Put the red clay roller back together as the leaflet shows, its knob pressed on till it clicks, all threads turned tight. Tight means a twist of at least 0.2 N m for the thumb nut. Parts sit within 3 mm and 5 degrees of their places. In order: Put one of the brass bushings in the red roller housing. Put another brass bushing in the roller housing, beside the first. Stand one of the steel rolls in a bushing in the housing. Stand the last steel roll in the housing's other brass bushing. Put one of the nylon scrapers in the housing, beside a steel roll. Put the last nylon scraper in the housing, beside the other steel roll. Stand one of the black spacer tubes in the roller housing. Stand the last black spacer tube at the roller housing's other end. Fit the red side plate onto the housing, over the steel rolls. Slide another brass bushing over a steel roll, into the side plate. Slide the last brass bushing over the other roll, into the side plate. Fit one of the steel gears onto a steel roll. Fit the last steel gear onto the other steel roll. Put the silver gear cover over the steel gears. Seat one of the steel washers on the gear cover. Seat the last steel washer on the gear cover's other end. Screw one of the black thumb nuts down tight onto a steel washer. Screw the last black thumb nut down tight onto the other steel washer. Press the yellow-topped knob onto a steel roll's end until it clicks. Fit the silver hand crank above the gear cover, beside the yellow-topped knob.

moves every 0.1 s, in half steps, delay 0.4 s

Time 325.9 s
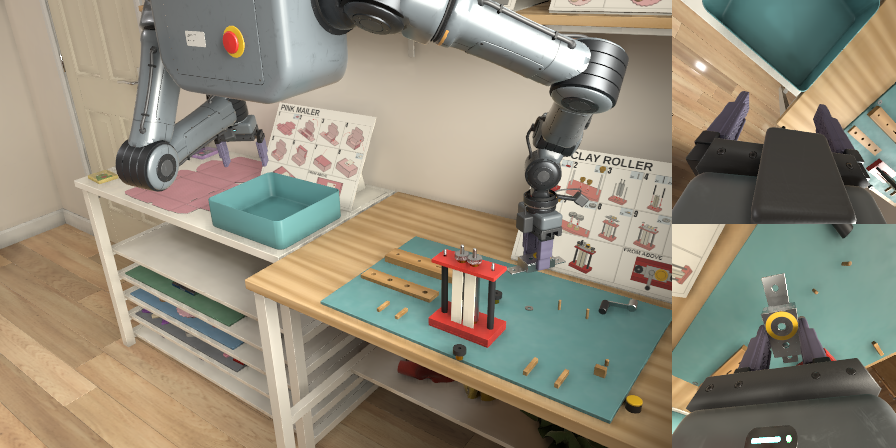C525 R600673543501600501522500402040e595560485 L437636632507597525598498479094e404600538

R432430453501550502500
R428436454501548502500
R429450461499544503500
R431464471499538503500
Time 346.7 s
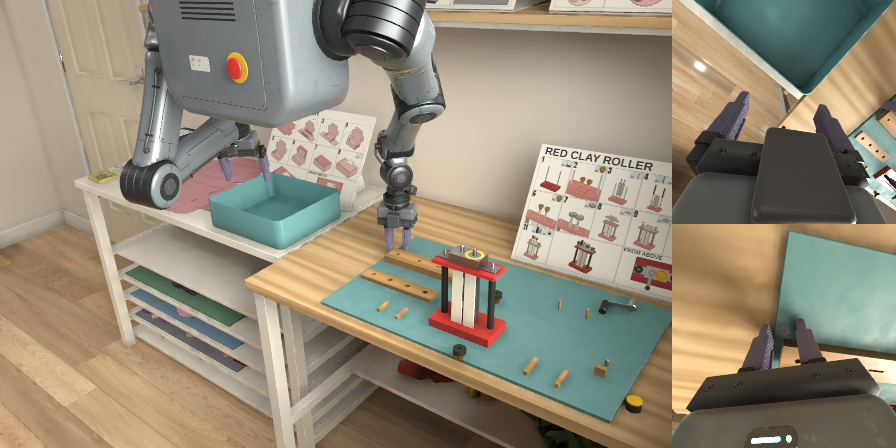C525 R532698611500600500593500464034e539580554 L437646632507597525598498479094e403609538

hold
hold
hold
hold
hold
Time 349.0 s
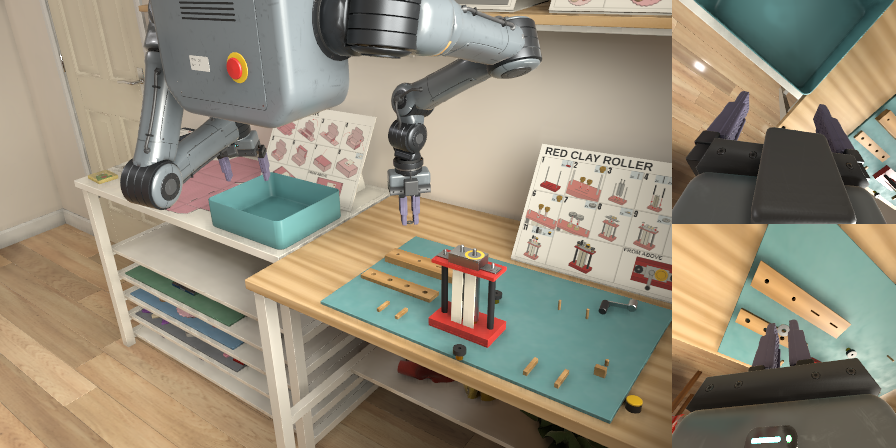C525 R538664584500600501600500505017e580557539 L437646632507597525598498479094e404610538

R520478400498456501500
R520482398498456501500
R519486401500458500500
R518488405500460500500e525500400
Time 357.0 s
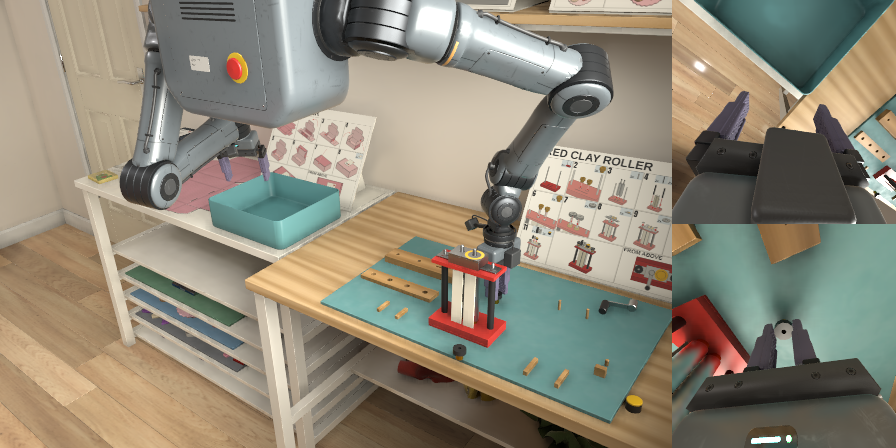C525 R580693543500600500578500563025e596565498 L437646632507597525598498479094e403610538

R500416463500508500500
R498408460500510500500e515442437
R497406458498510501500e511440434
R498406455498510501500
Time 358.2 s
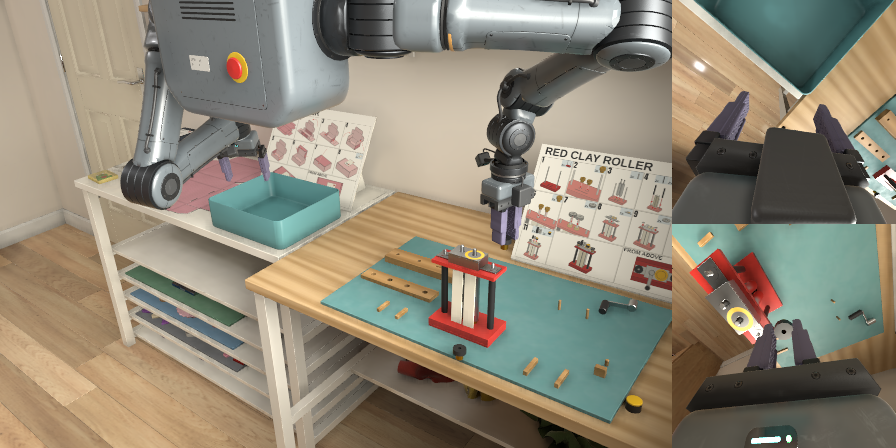C525 R576647521500600501587499550025e599540463 L437646632507597525598498479094e404609538

R495516493500502500500
hold
hold
hold
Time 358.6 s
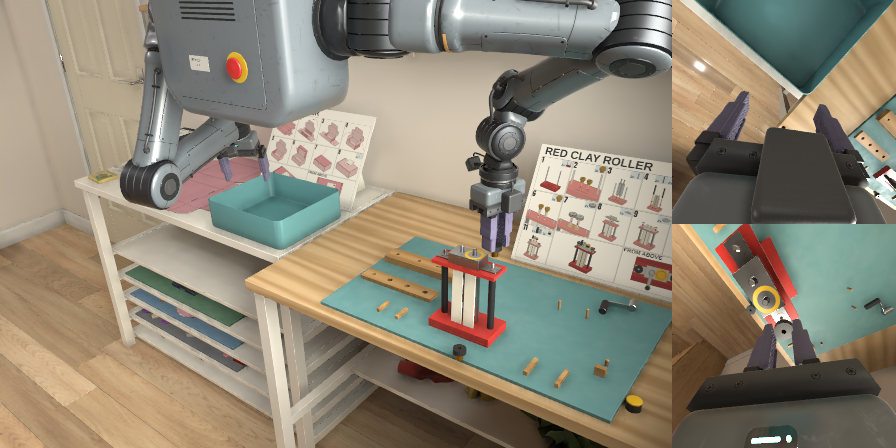C525 R569647513500600500587500549025e596540454 L437646632507597525598498479094e404609538

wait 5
R498502501
R498506501
R500508500
R500510500
R500510500
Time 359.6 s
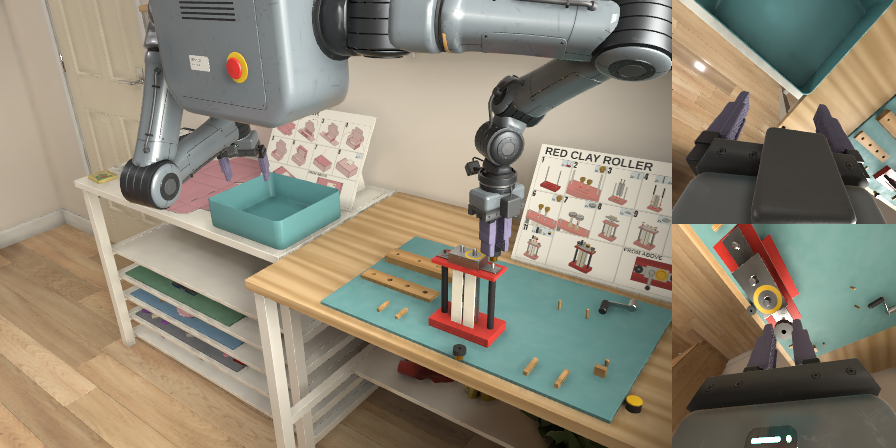C525 R569648512500600500588500548025e596541454 L437646632507597525598498479094e404609538

R498510501
R498510501
R500506500
R500502500
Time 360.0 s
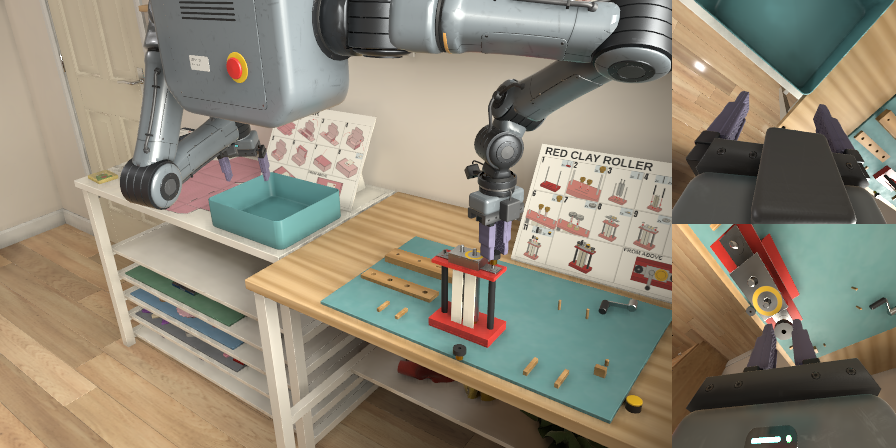C525 R569650512500600500588500548025e596542455 L437646632507597525598498479094e404609538

R500500500
hold
hold
hold
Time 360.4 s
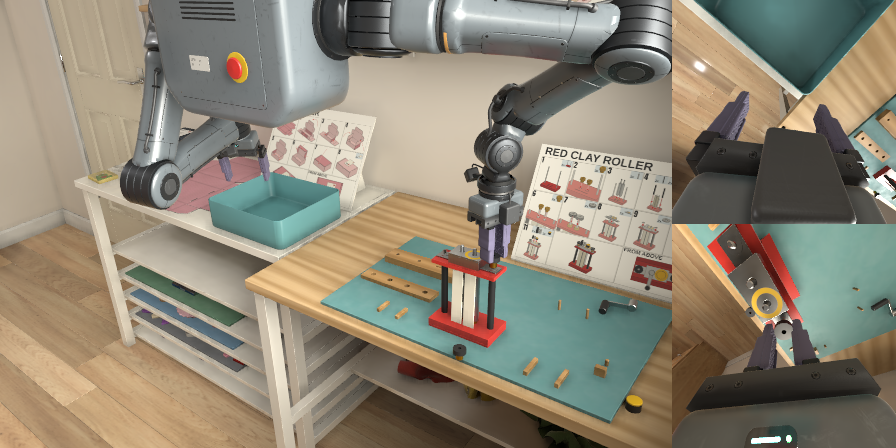C525 R569651512500600500588500548025e597542456 L437646632507597525598498479094e404609538

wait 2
R500500500500548500500
R500500500500596500500
R500500500500612500500
R500500500500614500500
R500500500500614500500e502498499
R500500500500616500500
R500500500500616500500
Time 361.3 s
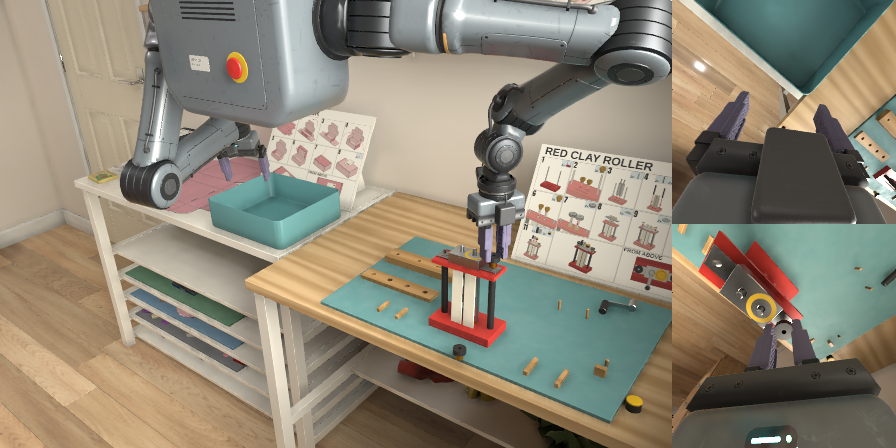C525 R569651512500600500599500514024e596543455 L437646632507597525598498479094e404609538

R500500500500616500500
R500500500500616500500
R500500500500614500500e500500500
R500500500500614500500
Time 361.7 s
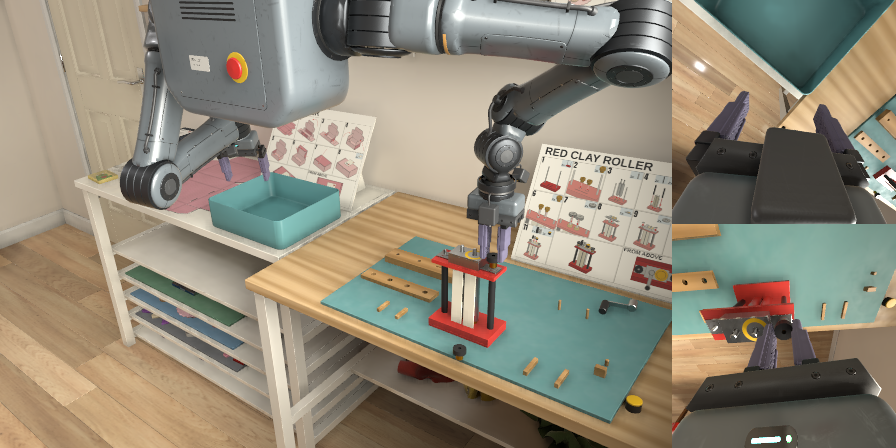C525 R569651512500600500575500434024e596543455 L437646632507597525598498479094e404609538

R500500500500616500500
R500500500500616500500
R500500500500614500500e502498499
R500500500500614500500
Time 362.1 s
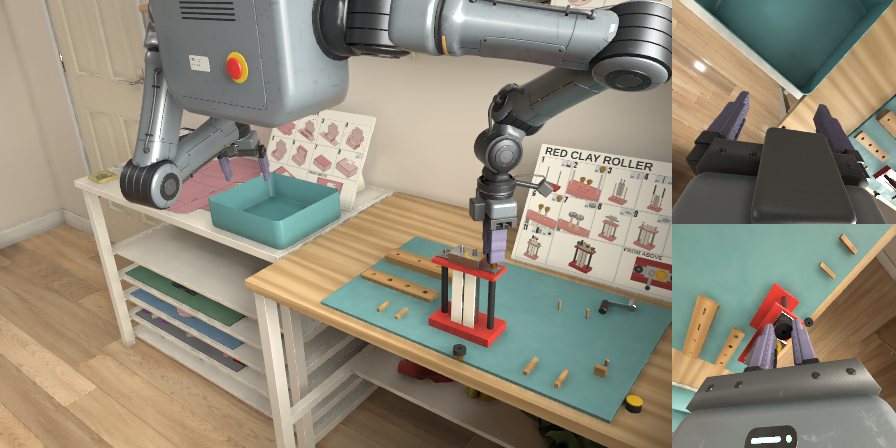C525 R569652512500600500497500400024e596544454 L437646632507597525598498479094e404609538

R500498500500616500500
R500498500500616500500
R500498500500614500500
R500498500500614500500e501498497
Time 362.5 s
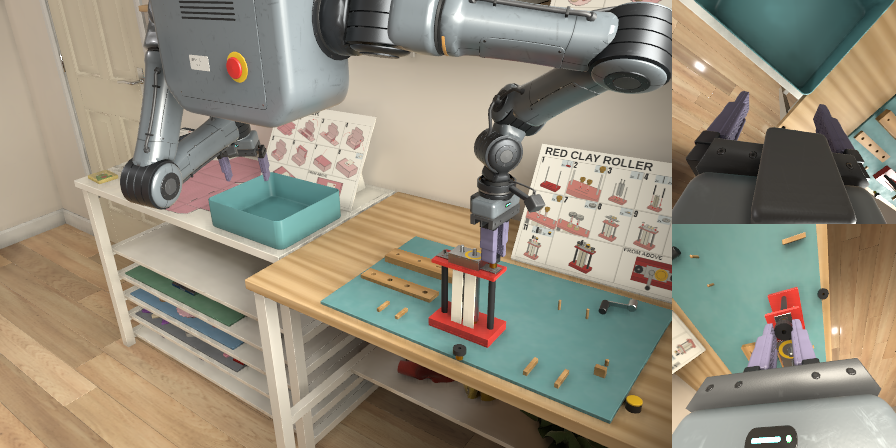C525 R569652512500600500422500438024e596545454 L437646632507597525598498479094e404609538

R500498500500616500510
R500498500500616500500
R500498500500608500500
R500498500500568500500
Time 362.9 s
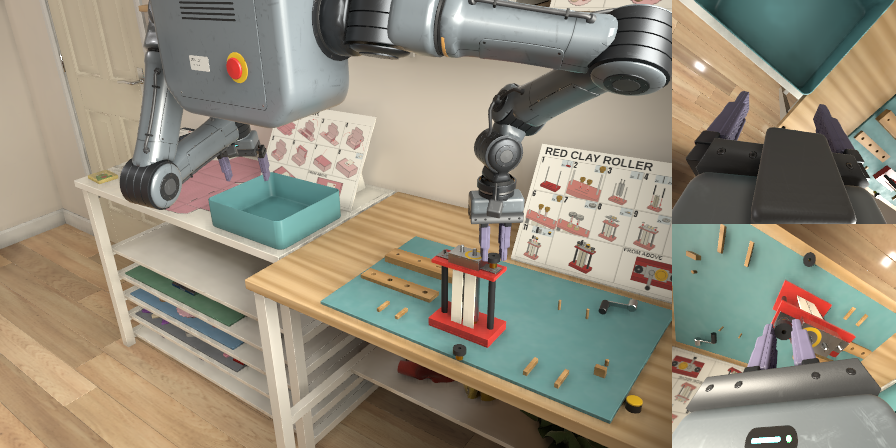C525 R569652512500600500402500520024e595546454 L437646632507597525598498479094e403609538

R499500498500516500500
R500500500500456500500e502496504
R500502500500410500500
R502500499500390500500
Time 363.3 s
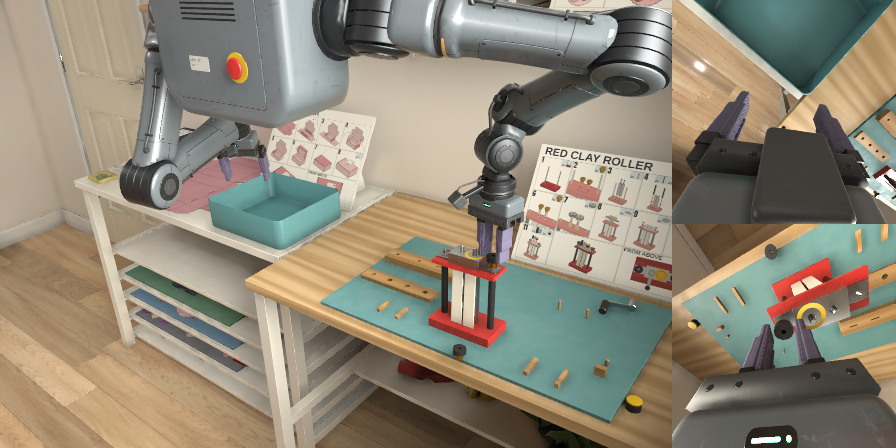C525 R569651512500600500451500587034e595546453 L437646632507597525598498479094e403610538

R500500500500386500500
R500500500500386500500e502496504
R500502500500388500500
R500500500500388500500
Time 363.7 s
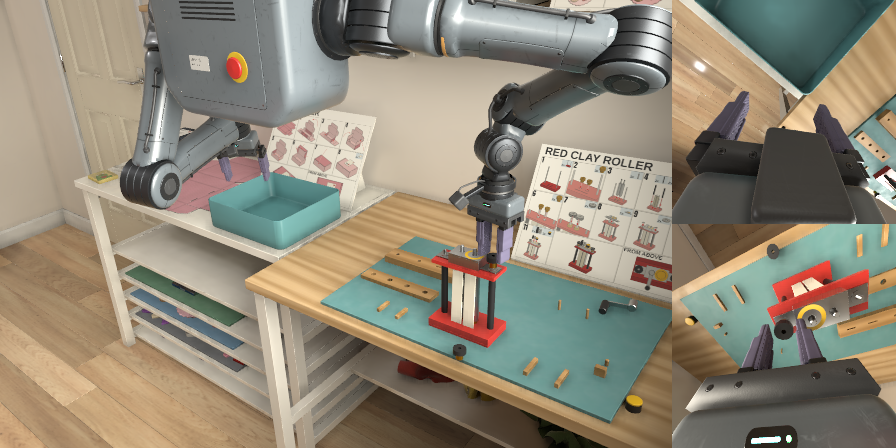C525 R569651512500600500431500572034e595545454 L437646632507597525598498479094e404609538

R499500498500386500500e501496502
R500500500500386500500
R501500502500388500500
R500500500500388500500
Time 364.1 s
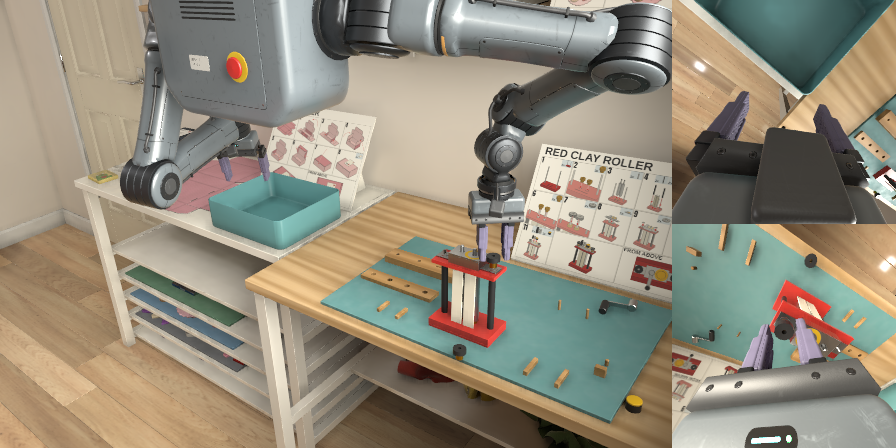C525 R569652512500600500400500495034e595545454 L437646632507597525598498479094e404609538

R500500500500386500500e503494503
R500500500500386500500
R501500502502388499500
R499500498500388500500
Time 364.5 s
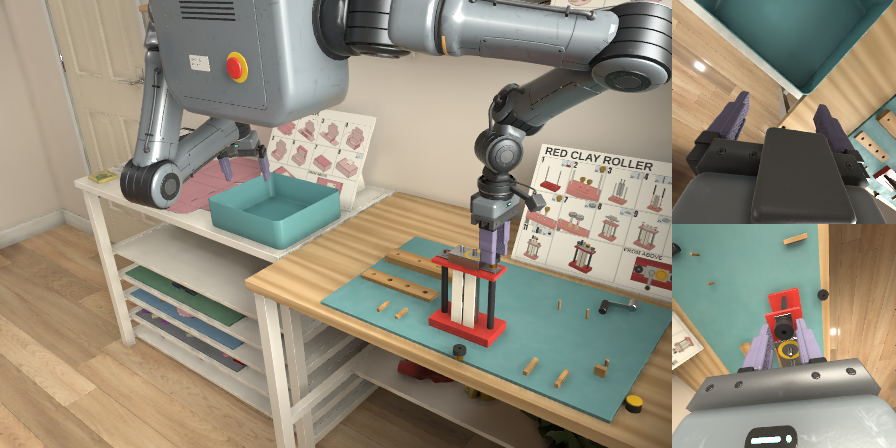C525 R569652512500600500438500421034e596545454 L437646632507597525598498479094e404609538

R499500498500388500500
R501500502500388500500e503494503
R500500500500388500500
R500500500500386500500
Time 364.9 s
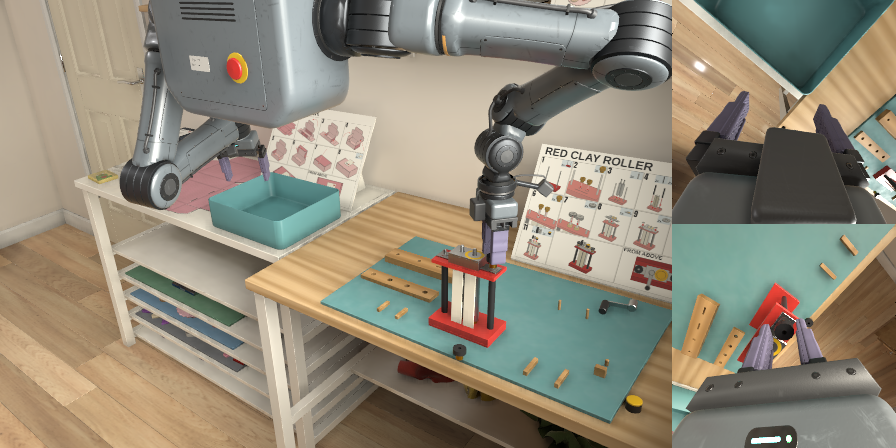C525 R569652512500600500519500402034e596544454 L437646632507597525598498479094e403610538

R500502500500386500500
R500500500500388500500e503494503
R500500500500396500466
R500500500500434500500
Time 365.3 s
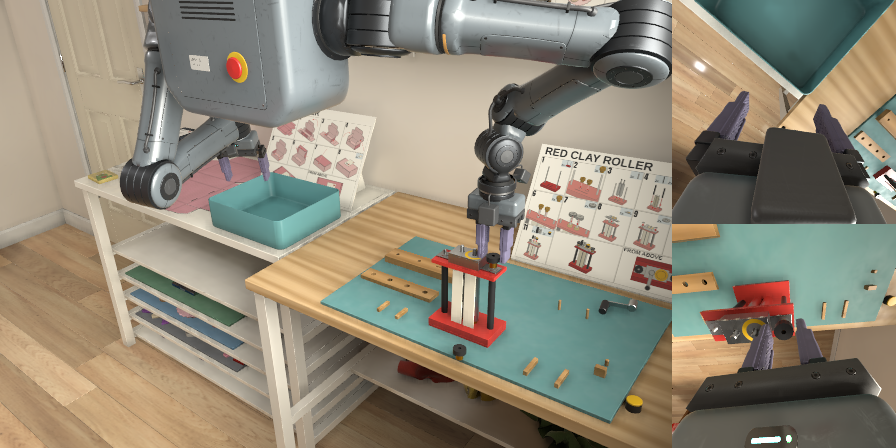C525 R569652512500600500587500450034e596543455 L437646632507597525598498479094e404609538

R500500500500476500500
R500500500
hold
hold
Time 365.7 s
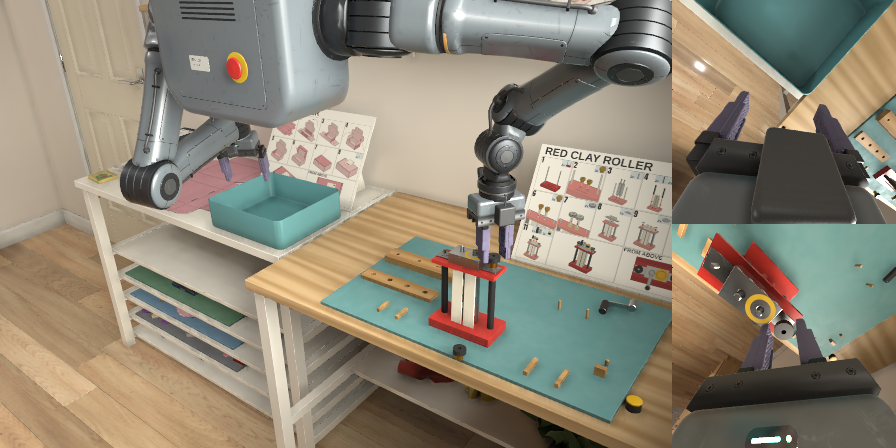C525 R569652512500600500595500531034e597543456 L437646632507597525598498479094e404609538

hold
hold
R500500500500548500500
R500500500500596500500
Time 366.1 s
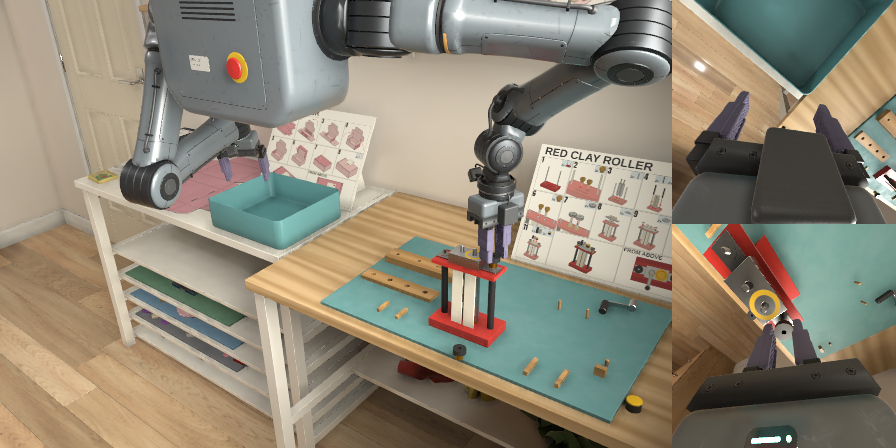C525 R569652512500600500591500541026e597543456 L437646632507597525598498479094e403609538

R500500500500612500500e500500500
R500500500500612500500
R500500500500612500500
R500500500500612500500
R500500500500612500500e501500497
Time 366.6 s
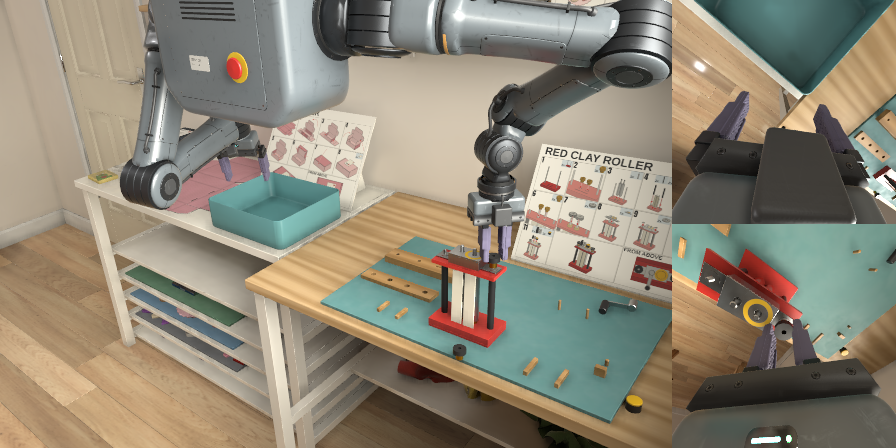C525 R569652512500600500600500495026e596543455 L437646632507597525598498479094e403609538

R500500500502614499500
R500500500500614500500
R500500500500612500500
R500500500500612500500e502498499
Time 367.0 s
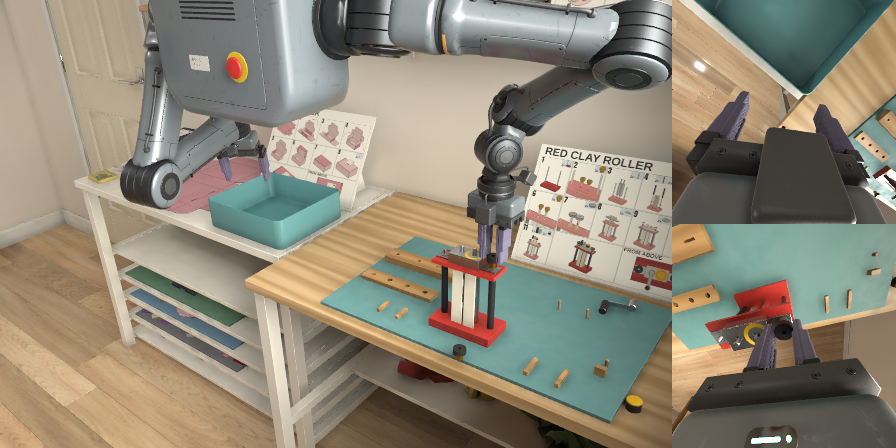C525 R569652512500600500562500422026e596544455 L437646632507597525598498479094e404609538

R500500500500614500500
R500500500500614500500
R500500500500612500500
R500500500500612500500
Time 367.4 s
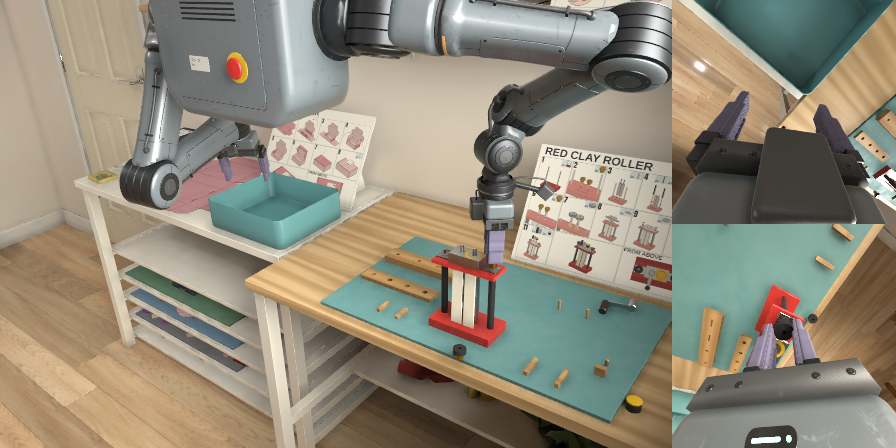C525 R569652512500600500482500402026e596545454 L437646632507597525598498479094e403610538

R500500500500614500500e502498499
R500500500500614500500
R500500500500612500500
R500500500502612499500
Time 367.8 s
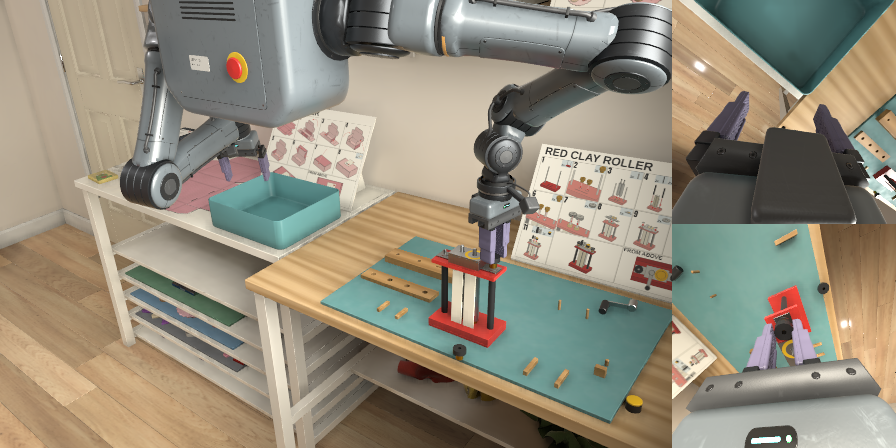C525 R569652512500600500414500449026e596545454 L437646632507597525598498479094e404609538

R500498500500614500510
R500498500500614500508e500500500
R500498500500606500500
R500498500500566500500
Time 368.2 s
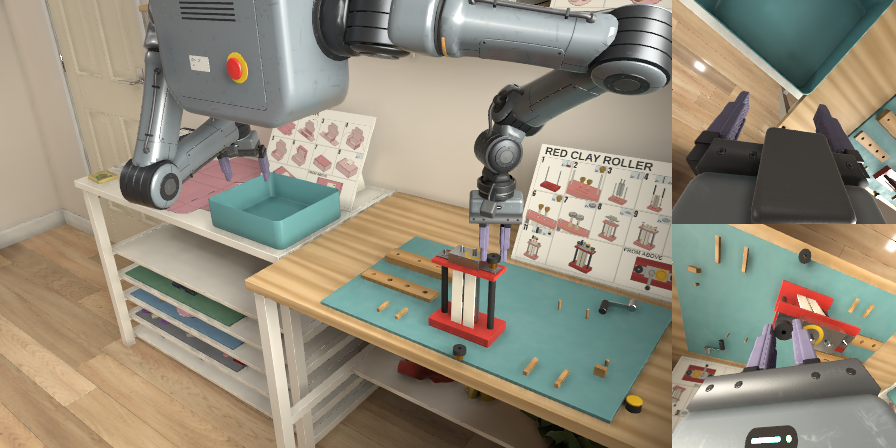C525 R569652512500600500405500532026e596545454 L437646632507597525598498479094e403610538

R500498500500516500500
R500500500500456500500
R500500500500410500500e502496504
R500500500500390500500
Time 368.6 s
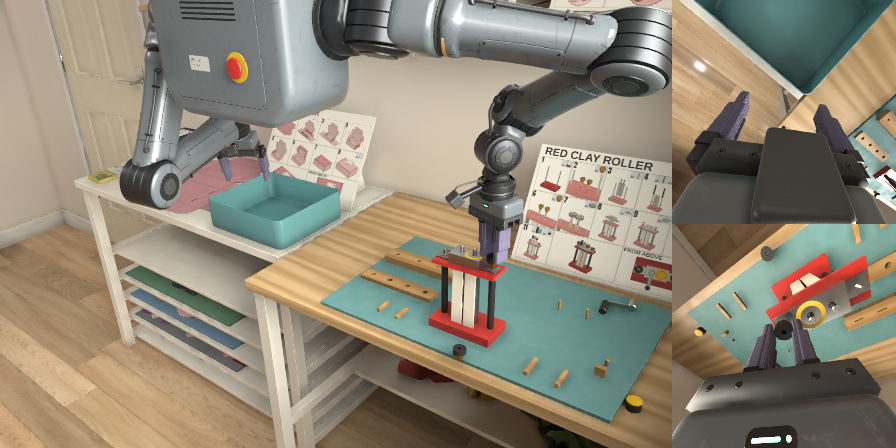C525 R569652512500600500456500590029e595546453 L437646632507597525598498479094e403609538

R500500500500386500500
R500502500500388500500
R500500500500388500500e502496504
R502500499500386500500
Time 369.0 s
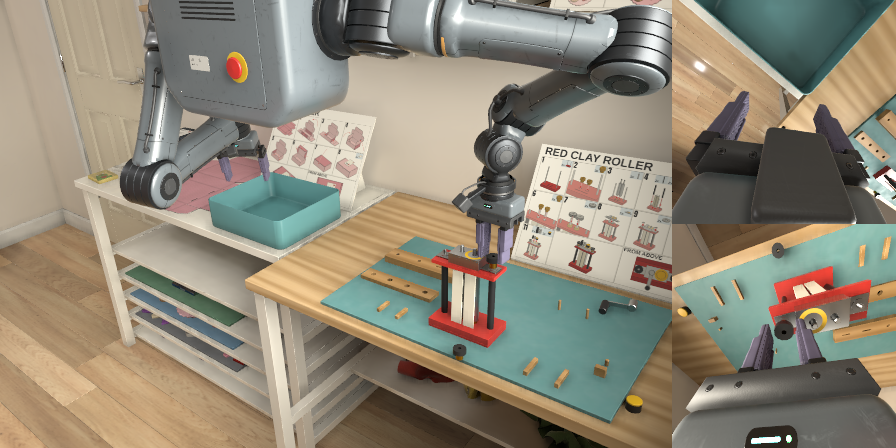C525 R569652512500600500424500565034e595546454 L437646632507597525598498479094e404609538

R500500500500386500500
R499500498500388500500
R500500500500388500500e502496504
R500500500500388500500
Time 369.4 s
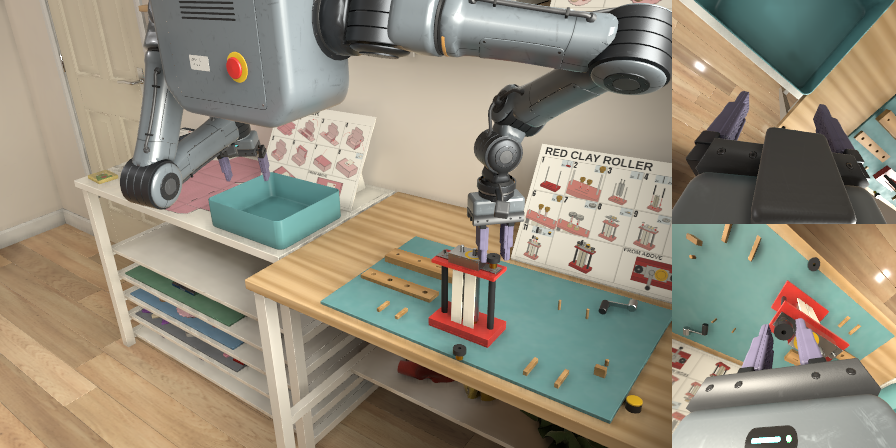C525 R569652512500600500401500484034e596545454 L437646632507597525598498479094e404609538

R501500502500388500500
R500500500500386500500e502496504
R500500500502386499500
R500500500502386499500
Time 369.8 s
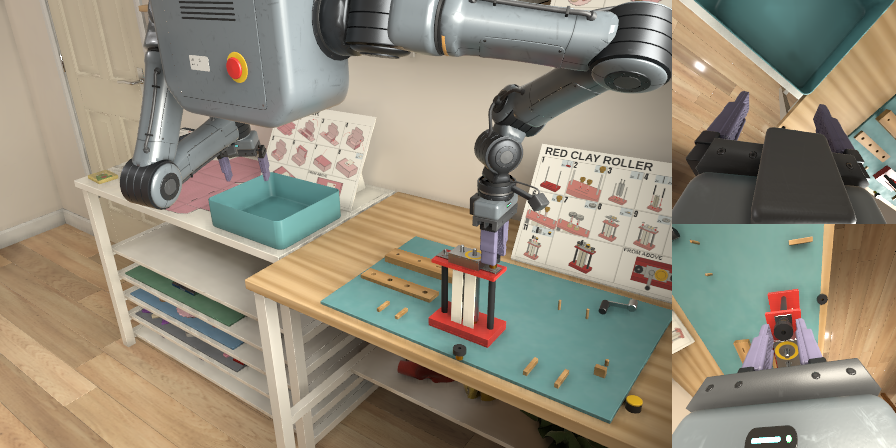C525 R569652512500600500447500415034e596545454 L437646632507597525598498479094e404609538

R499502498500388500500
R500500500499388498500e504494509
R500500500499386498500
R500500500500386500500
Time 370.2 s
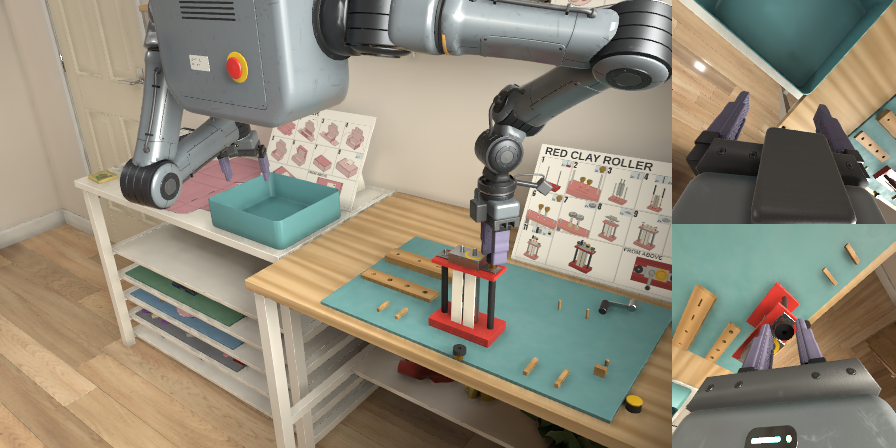C525 R569652512500600501530501405034e596544454 L437646632507597525598498479094e404609538

R500500500500388500500
R500500500500388500500
R500500500500396500466e502494504
R500500500500434500500
